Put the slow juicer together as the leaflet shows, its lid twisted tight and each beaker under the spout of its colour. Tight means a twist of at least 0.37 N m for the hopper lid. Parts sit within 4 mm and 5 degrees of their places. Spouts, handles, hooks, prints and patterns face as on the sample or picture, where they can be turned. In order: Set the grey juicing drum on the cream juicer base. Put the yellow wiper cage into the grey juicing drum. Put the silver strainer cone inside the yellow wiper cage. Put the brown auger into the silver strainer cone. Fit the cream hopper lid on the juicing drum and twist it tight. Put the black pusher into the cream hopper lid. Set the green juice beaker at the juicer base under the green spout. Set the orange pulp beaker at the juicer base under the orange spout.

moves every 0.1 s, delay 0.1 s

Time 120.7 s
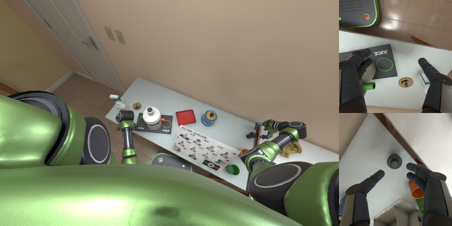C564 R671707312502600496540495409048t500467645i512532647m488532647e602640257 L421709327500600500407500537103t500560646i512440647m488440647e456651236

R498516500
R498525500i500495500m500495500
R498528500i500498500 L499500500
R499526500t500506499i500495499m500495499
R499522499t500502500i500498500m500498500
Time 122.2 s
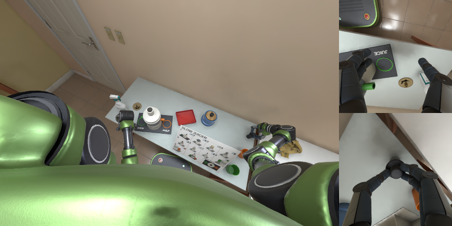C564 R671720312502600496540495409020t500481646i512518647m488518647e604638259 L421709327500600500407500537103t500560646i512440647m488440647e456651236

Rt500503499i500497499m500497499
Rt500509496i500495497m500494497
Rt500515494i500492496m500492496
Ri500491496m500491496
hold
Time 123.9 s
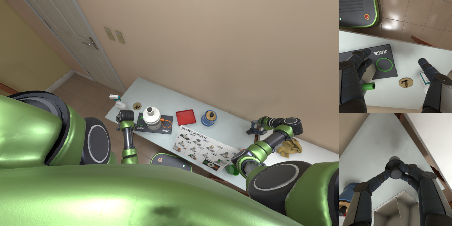C564 R656698315502600496545495411017t500482645i512516646m488516647e592645256 L421709327500600500407500537103t500560646i512440647m488440647e456651236

R429473512500494500500
R428475512500494500500
R428476512500493501500
R428477512500493501500
R428478512500494501500
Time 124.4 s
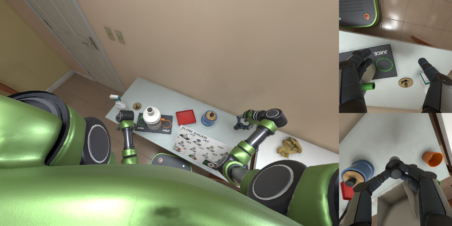C564 R626687321503600496554495416017t500482645i512516646m488516647e575651250 L421709327500600500407500537103t500560646i512440647m488440647e456651236

R428478512500494501500
R427478512500494501500
R428477511500493501500
R428478511500493501500
R428478511500493501500
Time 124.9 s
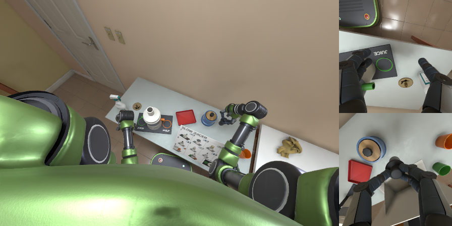C564 R595677326504600496562494421017t500482645i512516646m488516647e565653245 L421709327500600500407500537103t500560646i512440647m488440647e456651236

R429478511500494501500
R433479510500494501500
R439481509501495501500
R454485507501496501500
R468490504
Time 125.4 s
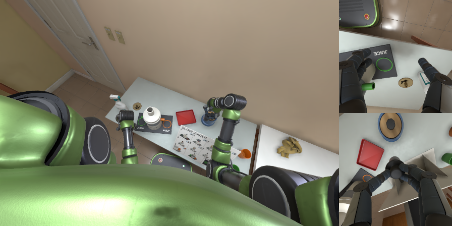C564 R566668331504600496568495427017t500482645i512516646m488516647e561653246 L421709327500600500407500537103t500560646i512440647m488440647e456651236

R484494502500499501500
R493497500
hold
hold
hold
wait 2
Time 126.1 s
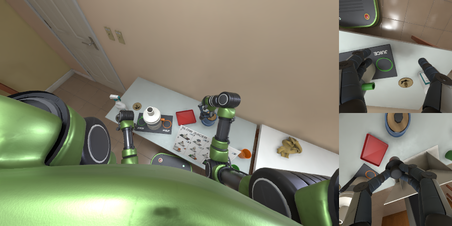C564 R560666332503600496570495428017t500482645i512516646m488516647e561653247 L421709327500600500407500537103t500560646i512440647m488440647e456651236

R501500499
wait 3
B500501500
B499508501
B498520501
B497534502
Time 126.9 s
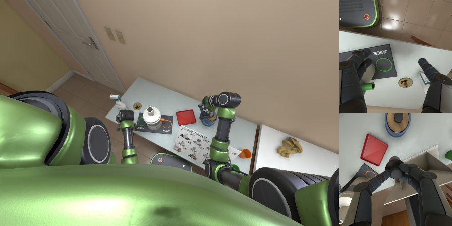C564 R560667332503600496570496428017t500482645i512516646m488516647e559653247 L421709327500600500407500537103t500560646i512440647m488440647e455651236

B496545503
R494498500 B495554504
B495559504
B495560504
B495556504
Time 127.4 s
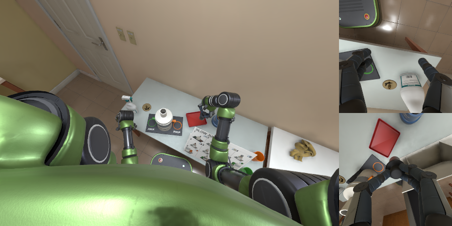C564 R560666332503600496570495428017t500482645i512516646m488516647e561653247 L421709327500600500407500537103t500560646i512440647m488440647e456651236

B495549504
B496540503
B498528502
B499513501
hold
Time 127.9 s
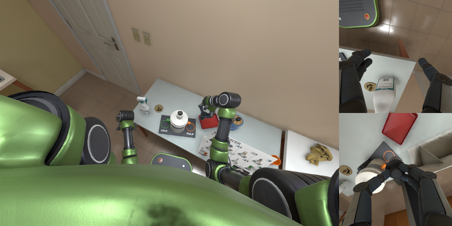C564 R561666332504600496569495428017t500482645i512516646m488516647e563653247 L422709327500600500407500537103t500560646i512440647m488440647e458651236

hold
hold
hold
hold
hold
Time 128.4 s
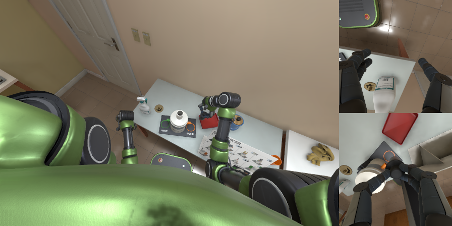C564 R560667332503600496570495428017t500482645i512516646m488516647e560653247 L421709327500600500407500537103t500560646i512440647m488440647e455651236

hold
Rt500511496i500490496m500490496
hold
hold
hold
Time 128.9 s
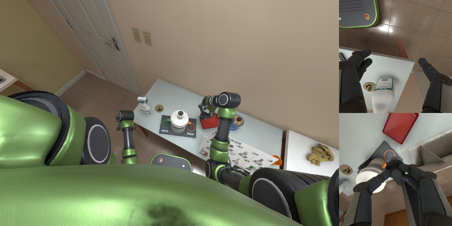C564 R560666332503600496570495428017t500482645i512516646m488516646e561653247 L421709327500600500407500537103t500560646i512440647m488440647e456651236

hold
R494495500
R487490502
R473481504500499500500
R460473506500498500500
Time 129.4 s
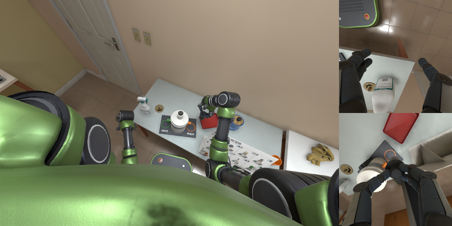C564 R558665332503600496570495428017t500482645i512516646m488516646e560653248 L421709327500600500407500537103t500560646i512440647m488440647e456651236

R447468508
R440466510500498500500
R438471509500498500500
R441478508
R453488505
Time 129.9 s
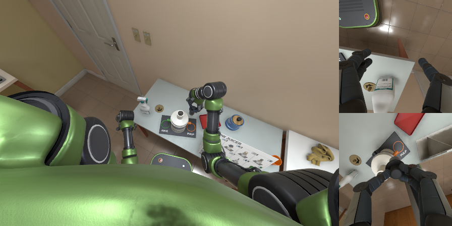C564 R537653336504600496571495430017t500482645i512516646m488516646e556650259 L421709327500600500407500537103t500560646i512440647m488440647e456651236

R468495502501499501500
R483499500
hold
hold
hold
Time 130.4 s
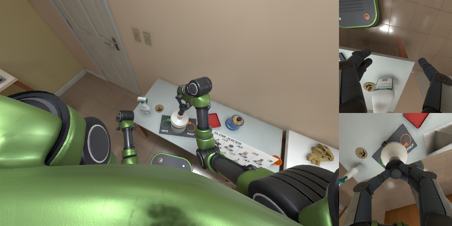C564 R523650338503600497572495431017t500482645i512516646m488516646e551649263 L421709327500600500407500537103t500560646i512440647m488440647e456651236

hold
R501499499
hold
R502499499
hold
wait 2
